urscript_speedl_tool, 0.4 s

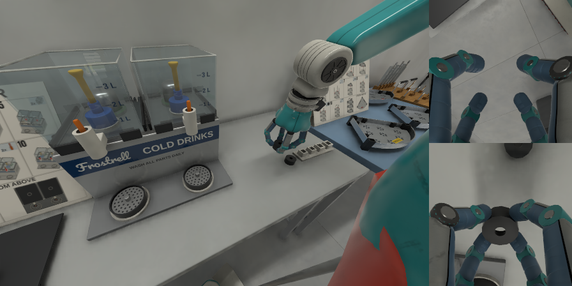R 191 271 318, -3 100 8, -31 7 -95, 28, tips 0 -21 122, 21 0 123, 0 21 123, -21 0 122. L -458 163 -195, -1 100 1, 79 0 62, 45, tips 0 30 123, 29 0 123, 0 -29 123, -29 0 123. Base. Head -38 40. Camera 1107, 0 64 77, 100 0 0

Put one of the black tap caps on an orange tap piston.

speedl(in_tool([-0.098, -0.036, -0.208, 0.01, -0.01, -0.07]), a=5) # right
rq_move(227) # right
set_thumb([0.000, 0.000, 0.000]) # right
set_index([0.000, 0.000, 0.000]) # right
set_middle([0.000, 0.000, 0.000]) # right
set_ring([0.000, 0.000, 0.000]) # right
speedl(in_tool([0.000, 0.000, 0.000, 0.00, 0.00, 0.00]), a=5) # left
rq_move(162) # left
set_thumb([0.000, 0.000, 0.000]) # left
set_index([0.000, 0.000, 0.000]) # left
set_middle([0.000, 0.000, 0.000]) # left
set_ring([0.000, 0.000, 0.000]) # left
set_base([0.000, 0.000, 0.000])
set_head([0.00, 0.00])
